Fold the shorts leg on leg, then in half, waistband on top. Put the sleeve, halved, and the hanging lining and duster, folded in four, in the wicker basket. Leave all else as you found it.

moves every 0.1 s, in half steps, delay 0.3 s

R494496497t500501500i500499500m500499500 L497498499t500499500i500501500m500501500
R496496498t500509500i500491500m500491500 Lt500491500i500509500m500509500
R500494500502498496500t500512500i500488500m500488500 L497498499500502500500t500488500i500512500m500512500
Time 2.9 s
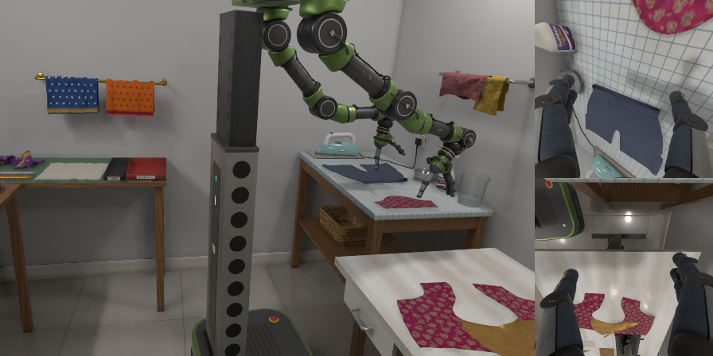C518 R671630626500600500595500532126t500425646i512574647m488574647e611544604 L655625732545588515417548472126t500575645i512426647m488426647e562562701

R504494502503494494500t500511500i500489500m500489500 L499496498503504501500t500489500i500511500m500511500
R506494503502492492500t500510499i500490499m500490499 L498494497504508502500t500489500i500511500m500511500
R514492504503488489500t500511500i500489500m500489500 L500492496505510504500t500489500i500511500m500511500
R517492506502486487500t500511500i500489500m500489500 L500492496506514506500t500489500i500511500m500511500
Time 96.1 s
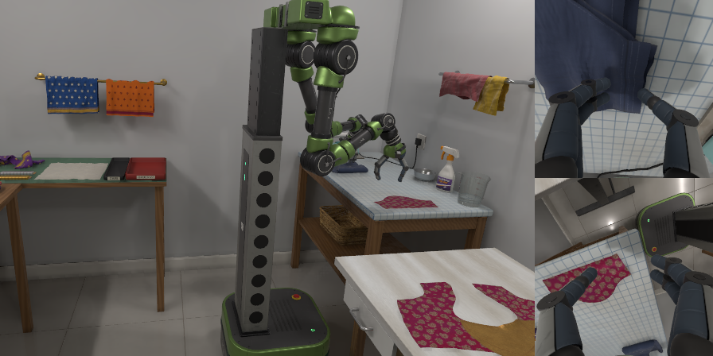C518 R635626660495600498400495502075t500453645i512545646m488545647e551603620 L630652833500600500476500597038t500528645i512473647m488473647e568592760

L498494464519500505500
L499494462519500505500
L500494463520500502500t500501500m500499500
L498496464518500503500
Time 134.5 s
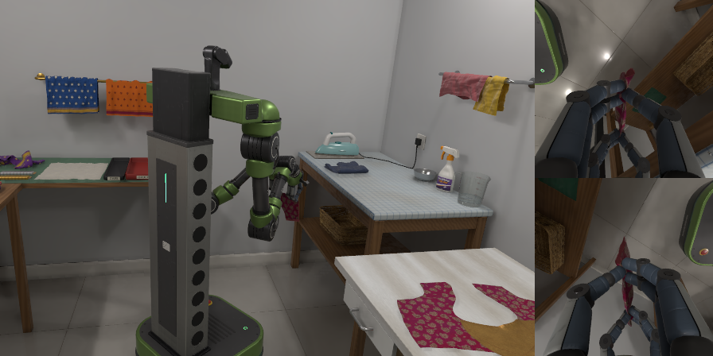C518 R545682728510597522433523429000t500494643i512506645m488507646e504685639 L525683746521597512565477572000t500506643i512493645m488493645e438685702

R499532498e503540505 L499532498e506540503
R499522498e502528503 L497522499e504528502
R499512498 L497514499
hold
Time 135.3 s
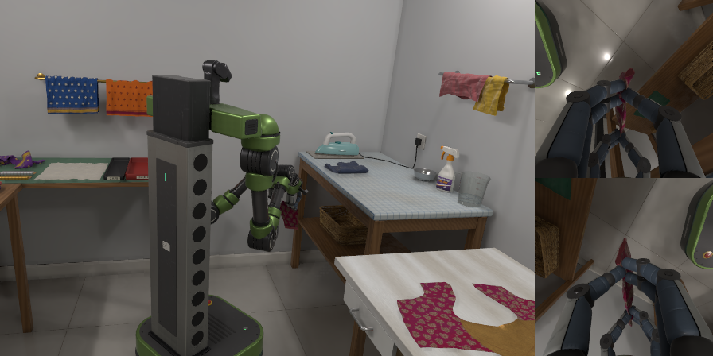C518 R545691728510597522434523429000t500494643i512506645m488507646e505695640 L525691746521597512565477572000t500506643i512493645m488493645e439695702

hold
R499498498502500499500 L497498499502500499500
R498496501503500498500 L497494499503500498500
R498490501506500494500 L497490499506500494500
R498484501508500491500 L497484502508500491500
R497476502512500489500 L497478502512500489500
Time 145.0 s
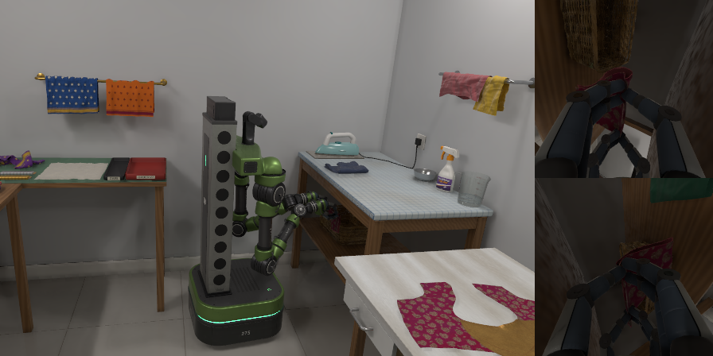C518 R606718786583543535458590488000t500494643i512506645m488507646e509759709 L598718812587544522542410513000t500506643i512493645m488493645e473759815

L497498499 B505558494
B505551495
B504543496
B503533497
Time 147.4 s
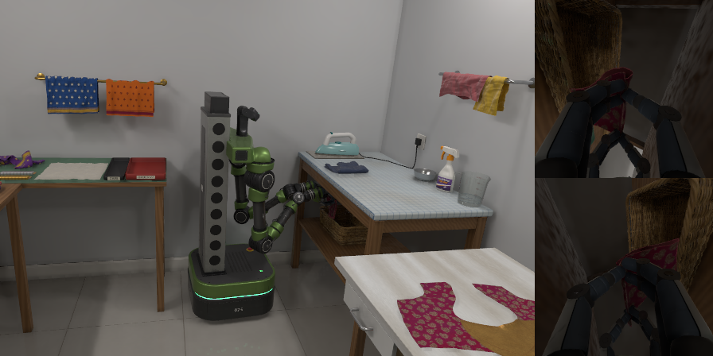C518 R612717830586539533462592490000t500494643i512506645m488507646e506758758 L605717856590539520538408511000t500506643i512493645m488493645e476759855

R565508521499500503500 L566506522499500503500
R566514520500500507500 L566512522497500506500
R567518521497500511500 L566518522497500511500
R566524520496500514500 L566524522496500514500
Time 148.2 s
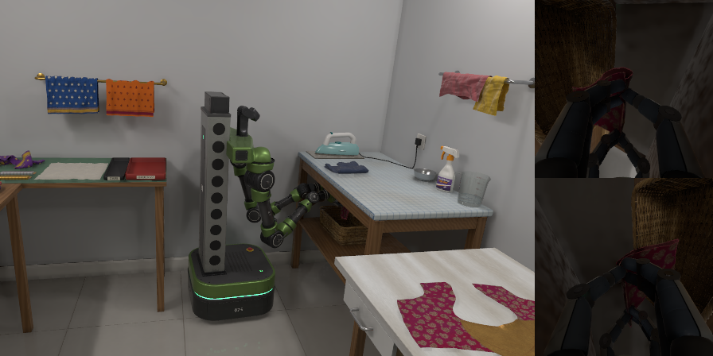C518 R636722838583546532455589488000t500494643i512506645m488507646e523754771 L628722864587546519545411513000t500506643i512493645m488493645e497754855

R547538514494500522500 L547538514493500520500
R545540514495500524500 L545542514493500525500
R541544511493500525500 L541544511493502525500
R538546510493500525500 L536544511494500526500
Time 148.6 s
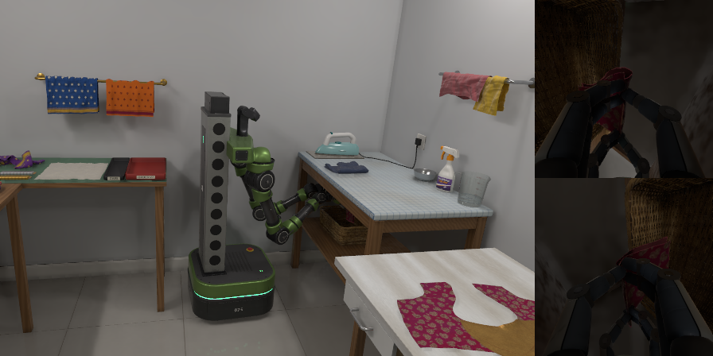C518 R645728841577556530446583486000t500494643i512506645m488507646e531750775 L638728867581556517553417516000t500506643i512493645m488493645e506751856

R533544509493500525500 L531544510493500525500
R526540506492500523500 L526540508494500522500
R519532505495500519500 L519534505495500519500
R514526504496500516500 L514526504496500516500
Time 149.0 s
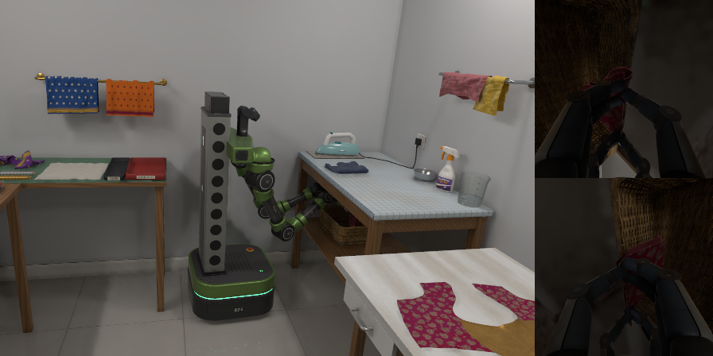C518 R652736843569567528435574483000t500494643i512506645m488507646e537746778 L644736869572568514565426519000t500506643i512493645m488493645e514747857

R510518501497500511500 L509518504496500514500
R505512501498500508500 L505512501
hold
hold
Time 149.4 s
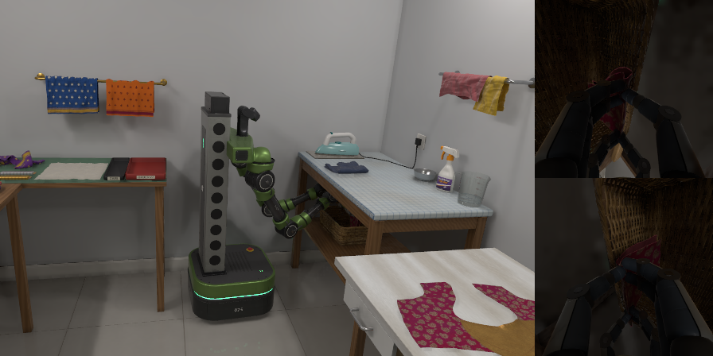C518 R654741843561575525427566481000t500494643i512506645m488507646e541743780 L647742870565575512572434521000t500506643i512493645m488493645e518744858

R499498498 L498498501
hold
hold
hold
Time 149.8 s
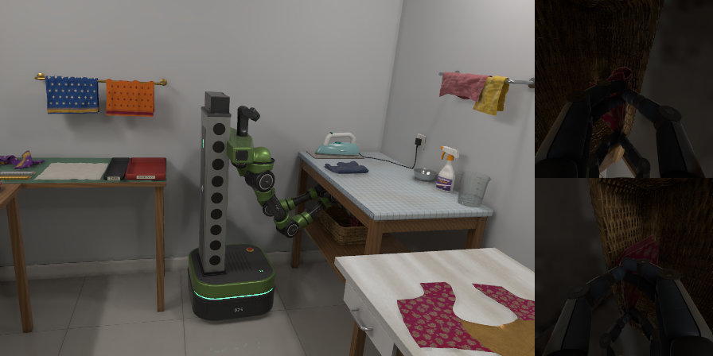C518 R655742844560576525426565480000t500494643i512506645m488507646e542743781 L647742870564576512573435521000t500506643i512493645m488493645e519744858

hold
hold
hold
hold
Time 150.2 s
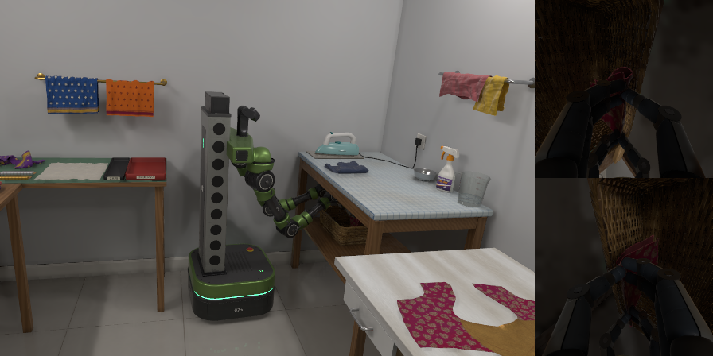C518 R655742844560576525426565480000t500494643i512506645m488507646e542743781 L647742870564576512573435521000t500506643i512493645m488493645e519744858

hold
R502498499 L501498502
R505498501 L504498502
R511498503 L509498504
R515500505 L515500505499500503500
R519500505499500503500 L520500507
R525500507 L526500508499500503500
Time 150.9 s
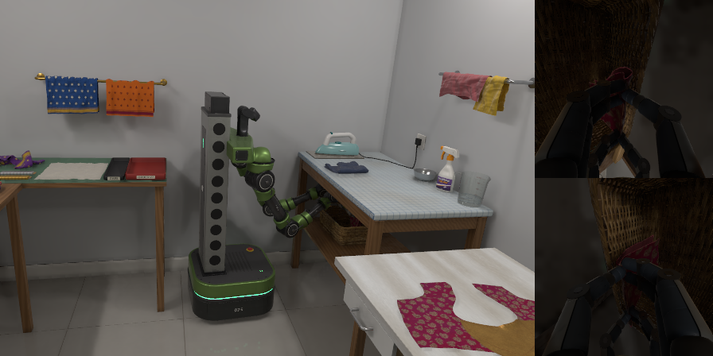C518 R655742844560576525426565480000t500494643i512506645m488507646e542743781 L648742870564576512573435521000t500506643i512493645m488493645e519744858

R527500507499500505500 L526502508499500503500
R525504507499500505500 L524504509499500505500
R517506506499500505500 L517504506499500505500
R511508503499500505500 L512508505499500505500
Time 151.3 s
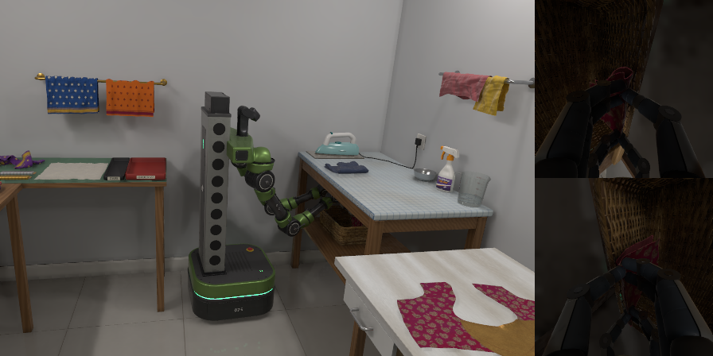C518 R659742845559577525425564480000t500494643i512506645m488507646e546740783 L651743871563577511574437522000t500506643i512493645m488493645e523741859

R504510500498500508500 L504508502498500508500
R499512498498500508500 L497512499498500508500
R494514497499500510500 L492514498498500508500
R489518497497500511500 L489520497497500511500
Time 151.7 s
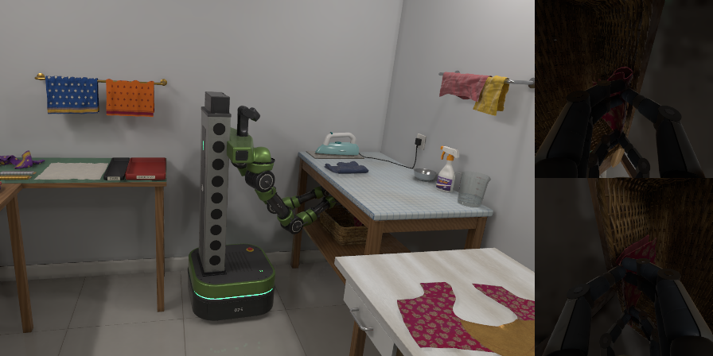C518 R662744846557579524424561479000t500494643i512506645m488507646e548738784 L654744872560579511576439522000t500506643i512493645m488493645e526739859

R486520496497500511500 L486520496497500511500
R485522495497500511500 L486520496497500511500
R483522494495500512500 L484522496496500514500
R482522492496500514500 L481522495496500514500
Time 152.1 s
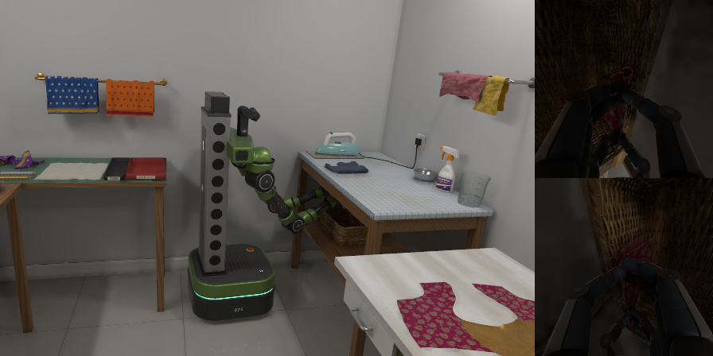C518 R661746846552582523420557479000t500494643i512506645m488507646e549737784 L653747872556582509579443523000t500506643i512493645m488493645e526738859

R478522494496500514500 L478524494496500514500
R477524492496500514500 L475524493496500514500
R474524492495500515500 L475524493495500515500
R474524492496500516500 L473524493496500516500
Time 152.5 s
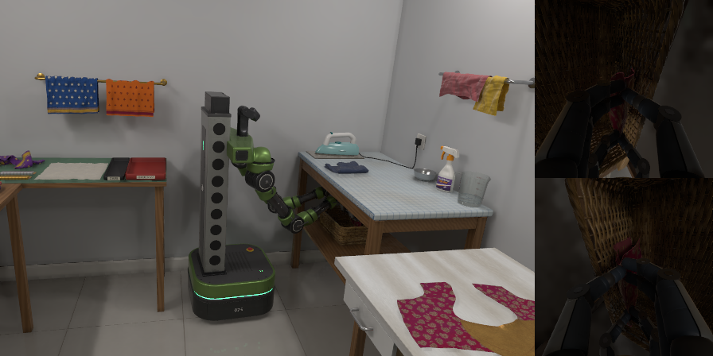C518 R658750845546586521417550477000t500494643i512506645m488507646e549737784 L651751871550586508583450524000t500506643i512493645m488493645e526738859

R474524492496500516500 L474524494496500516500
R474524492496500516500 L475524493496500516500
R474524492496500516500 L475524493496500516500
R475522493496500516500 L475524493496500516500
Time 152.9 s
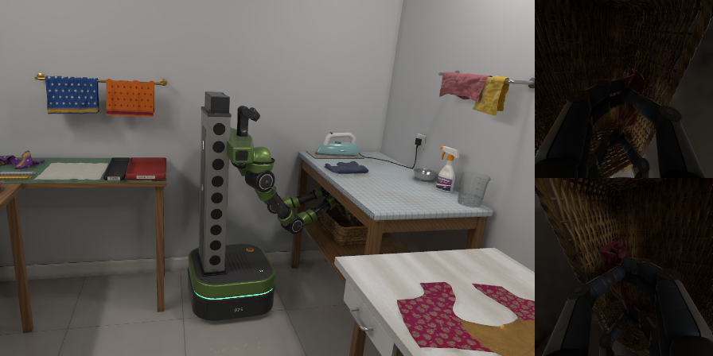C518 R654755844538591518412541476000t500494643i512506645m488507646e548738784 L646756870542591505587459526000t500506643i512493645m488493645e525739859

R477524492496500516500 L475524493496500516500
R477524492496500516500 L475524493496500516500
R477524492496500516500 L475522493496500516500
R477522492496500516500 L478522494496500516500
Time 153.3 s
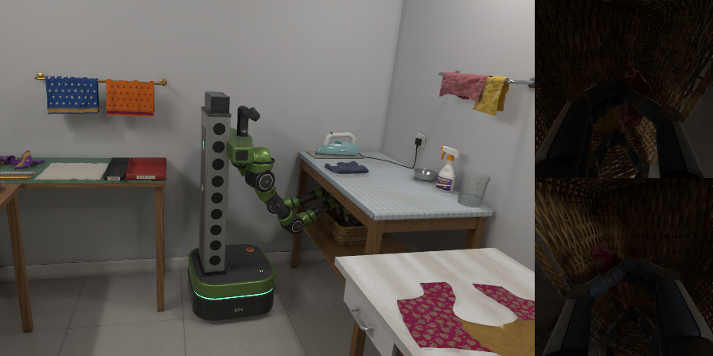C518 R649760842529594516409532475000t500494643i512506645m488507646e548738784 L642760868533594502591468527000t500506643i512493645m488493645e525739859

R478522494496500516500 L478522494496500516500
R480520493496500516500 L478522494496500516500
R480520493496500514500 L478520494496500514500
R480518493496500514500 L479518496496500514500
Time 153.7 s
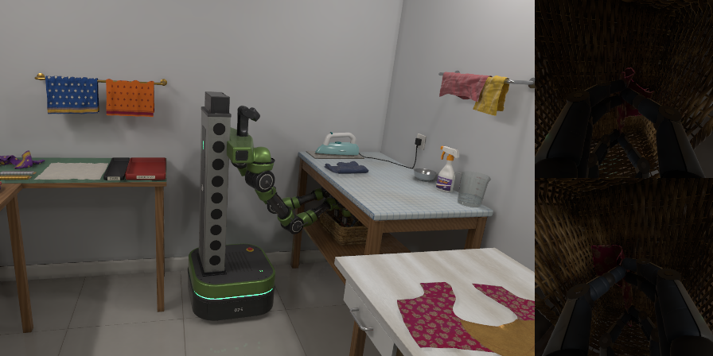C518 R646764841520597513406523474000t500494643i512506645m488507646e548738784 L638764867524597500593477527000t500506643i512493645m488493645e526739859

R480520493496500514500 L481518495496500514500
R483518494496500514500 L481518495496500514500
R483516494497500511500 L484516496497500511500
R484514496497500511500 L484516496497500511500
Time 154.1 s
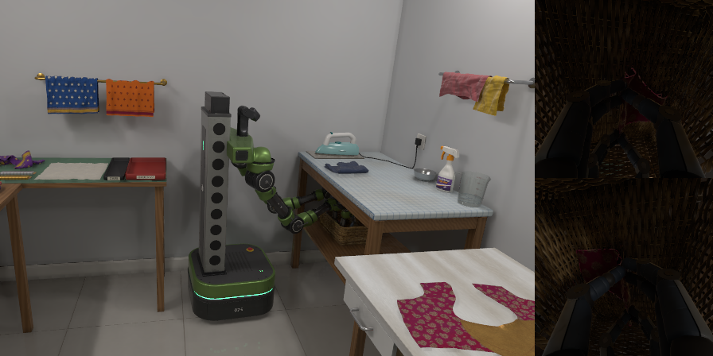C518 R642768840512599511405514474000t500494643i512506645m488507646e549737784 L635768866516599497595486528000t500506643i512493645m488493645e526739859

R484514496497500511500 L484514496497500511500
R486512496498500508500 L486512496498500508500
R488510495497500506500 L489508497500500507500
R491508496499500505500 L492506498499500505500
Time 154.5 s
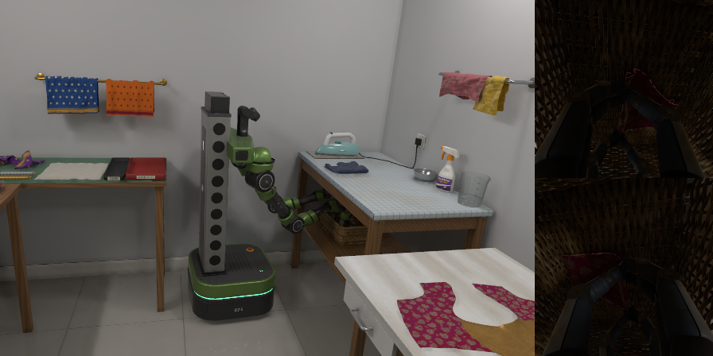C518 R639771839505599509404507474000t500494643i512506645m488507646e549737784 L632771865509599495596493528000t500506643i512493645m488493645e526738859

L493504500
R496502498 L495502499
hold
hold
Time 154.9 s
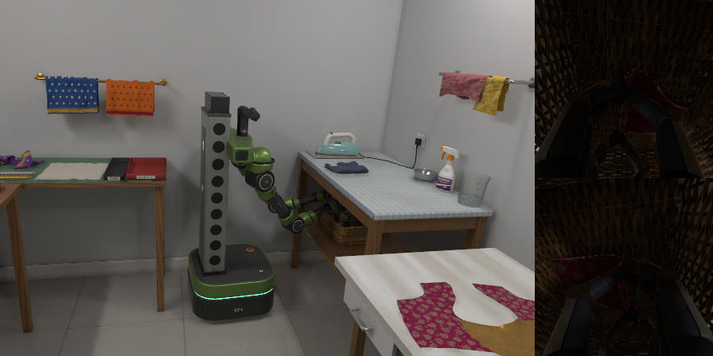C518 R637773839501600508404503474000t500494643i512506645m488507646e549737784 L630773865505600494596497528000t500506643i512493645m488493645e527738859

hold
R497500499498500501500 L496500500501500502500
R495502499499500503500 L495502499499500503500
R492504498 L492504498
R491504496499500505500 L490504499498500504500
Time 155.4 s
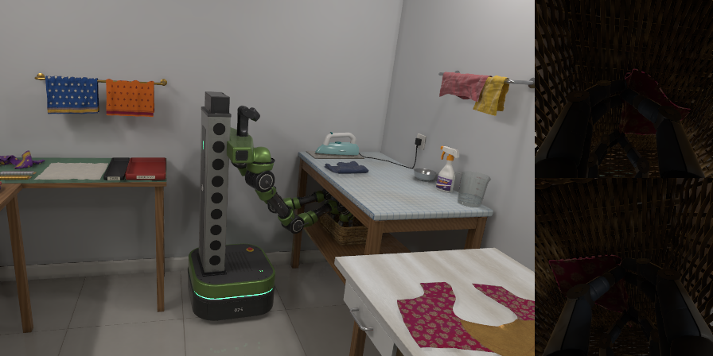C518 R637773838500600508404502474000t500494643i512506645m488507646e549737784 L630773864504600494596498528000t500506643i512493645m488493645e526738859

R489504497 L489504497499500505500
R492502498 L490504499
R495502499499500503500t500502499i500498499m500498499 L495502499t500499499i500501499m500502499
R499500498t500496501i500503501m500503500 L498502501t500505502i500496501m500496501
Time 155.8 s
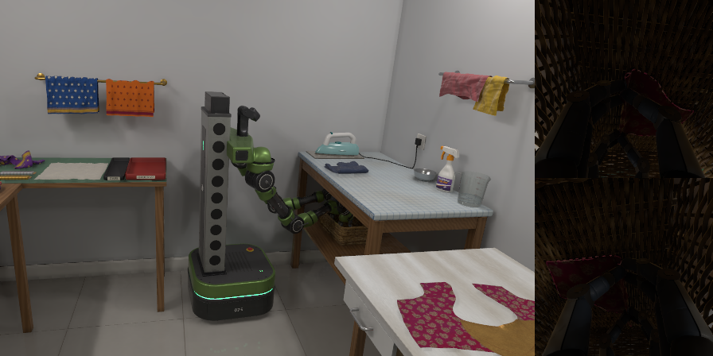C518 R636774838498600507404500474000t500494643i512506645m488507646e549737784 L628774864502600493596500528000t500506643i512493645m488493645e526739859

R502500499t500488502i500511501m500510501 Lt500513503i500490502m500489502
Rt500491502i500508501m500507501 L503498501t500510503i500492502m500492502
R503498501t500487501i500512501m500511501 L503498501t500512501i500489501m500489501
R503498501t500495501i500505501m500505501 L504498500t500504500i500496500m500496500
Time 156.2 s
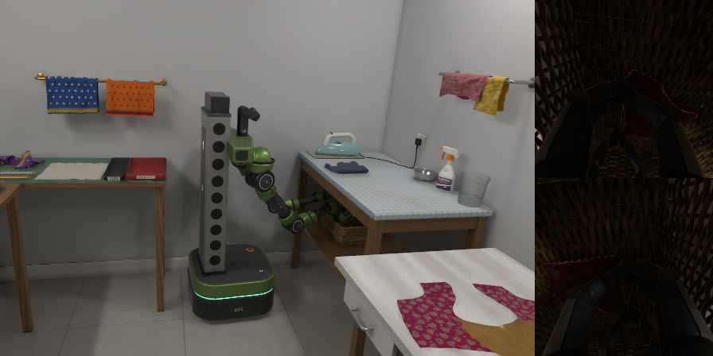C518 R635774838497600506404498474000t500492644i512508645m488508646e549737784 L628775864501600493596501528000t500508644i512491645m488492645e526739859

R503498501t500493500i500508500m500508500 Lt500507500i500493500m500493500
R503498501i500505500 L503498501
R500494500 L500494500
R500490500 L500488500
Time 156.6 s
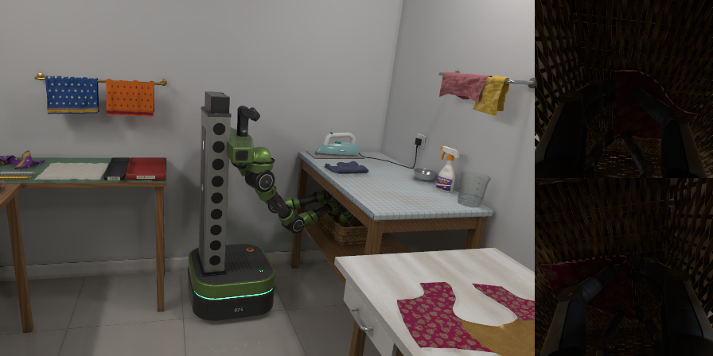C518 R636775838496600506404498474022t500480646i512519647m488518647e550737784 L628775864501600493596501528021t500520645i512482646m488481647e527738859

R497482499 L499480498
R497474499 L497472499
R497466499 L497466499
R497462499 L497462499
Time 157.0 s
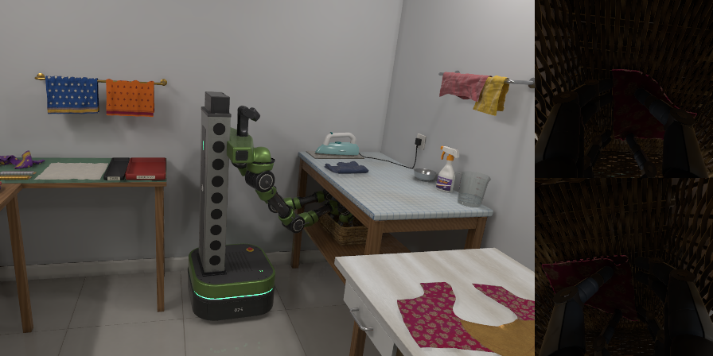C518 R636774838496600506404498474030t500476645i512523647m488523647e550737784 L628774864501600493596501528030t500524646i512477647m488477647e527738859

R497458499 L497460499
R497460499 L496460498
R497462499 L496462498
R496466500 L497466499
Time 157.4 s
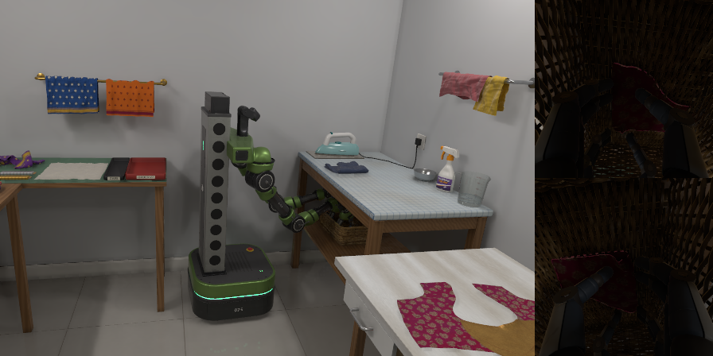C518 R636769838497600506404498474030t500476645i512523647m488523647e551736785 L628769864501600493596501528030t500524646i512477647m488477647e528737859

R497472499 L497474499
R497480499 L497480499
hold
R499494498
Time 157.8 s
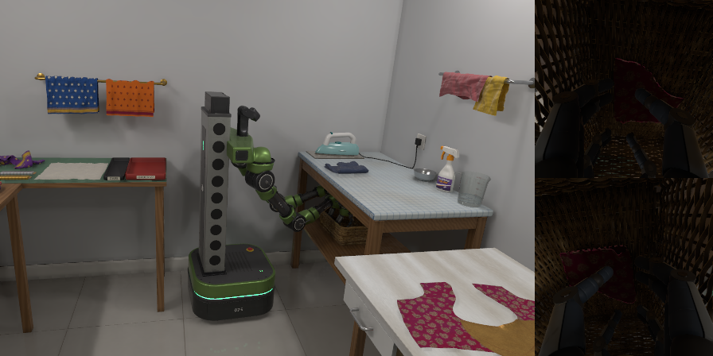C518 R635763838497600506404498474030t500476645i512523647m488523647e552735785 L628763864501600493596501528030t500524646i512477647m488477647e529736859

hold
hold
hold
hold
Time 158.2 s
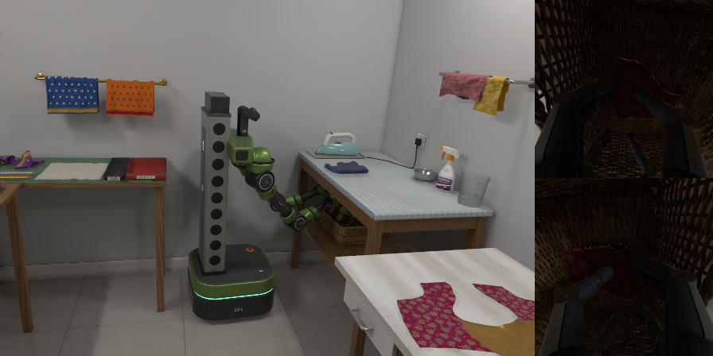C518 R635761838497600506404498474030t500476645i512523647m488523647e552734785 L628761864501600493596501528030t500524646i512477647m488477647e530736859

hold
R500498500
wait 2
R500498500501500497500 L501498502
R503498501 L503498501501500497500
R508498502501500495500 L508496502501500495500
R512498505502500492500 L511496503502500492500
R516496504503500489500 L517496506503500489500
R520494507505500485500 L522494506504500484500
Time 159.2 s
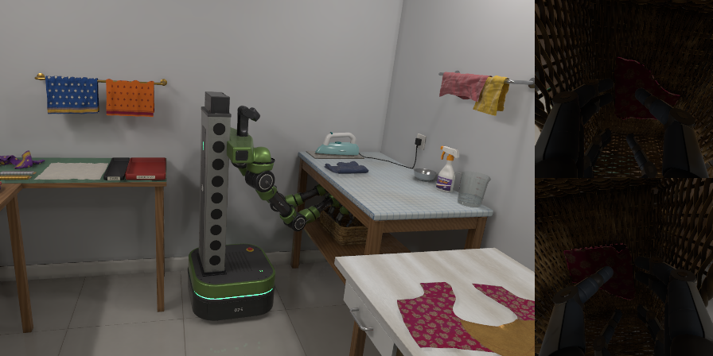C518 R636761838497600507404499474030t500476645i512523647m488523647e552734785 L628761864501600493596501528030t500524646i512477647m488477647e530736859

R525490507505500481500 L526492508505500481500
R527490507508500477500 L527490507506500478500
R527486507507500473500 L527486507508500474500
R525484507508500470500 L525484507508500470500
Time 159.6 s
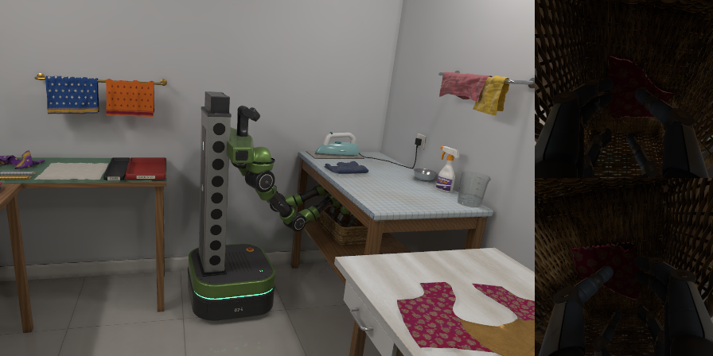C518 R639760839504600509404506474030t500476645i512523647m488523647e551735785 L631761865508600495596494528030t500524646i512477647m488477647e529736859

R519480505508500470500 L519480505508500470500
R511478503507500468500 L511478503509500467500
R505474501509500467500 L505474501511500466500
R500468500510500465500 L500468500510500465500
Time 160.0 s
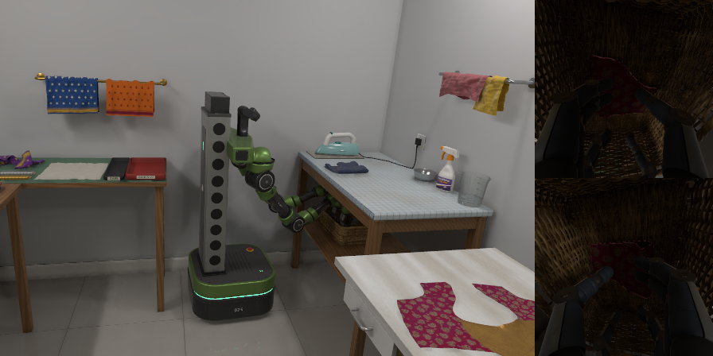C518 R644758840519597513406522474030t500476645i512523647m488523647e548738784 L636759867523597500594478527030t500524646i512477647m488477647e526739859

R496460500512500461500 L497460499510500462500
R495454499511500459500 L495454499511500459500
R495448499511500459500 L495448499511500459500
R495446499511500459500 L495446499511500459500
